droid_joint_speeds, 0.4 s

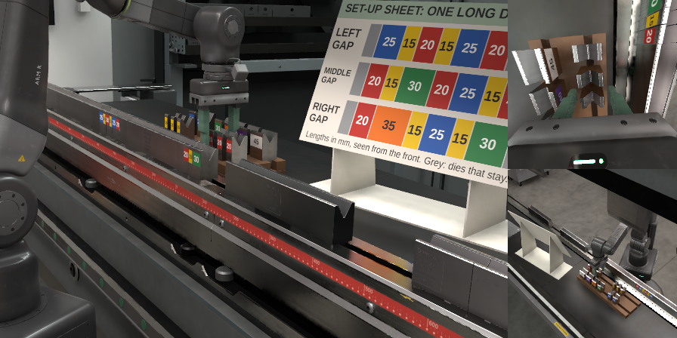R joints 14 22 82 0 76 102, 484 -170 64, 0 0 -100, -90 44 0, 55. Torso joints 349. Base. Camera -598 -863 339, 84 47 -25, 50 -87 3

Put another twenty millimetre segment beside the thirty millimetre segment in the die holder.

[0.00, 0.04, 0.07, 0.00, -0.10, 0.00, 0.50, 0.000, 0.000, 0.000, 0.000]
